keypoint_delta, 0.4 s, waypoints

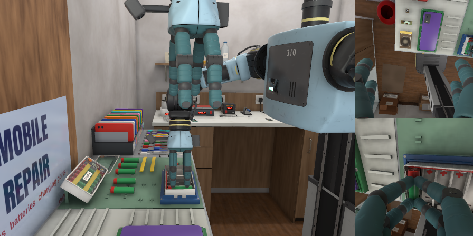R 10 300 632, 1 95 -32, -3 32 95, 0, tips 19 -6 132, 19 8 132, -19 7 132, -19 -7 132. L 20 37 371, 0 100 0, -12 0 99, 112, tips 19 66 131, 19 -66 131, -19 -66 131, -19 66 131. Base. Camera 351, 0 20 98, 100 -1 0

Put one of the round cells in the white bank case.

R500516500501500500502500500t500508496i500491495m500493496r500508495 L500500500 B500500500
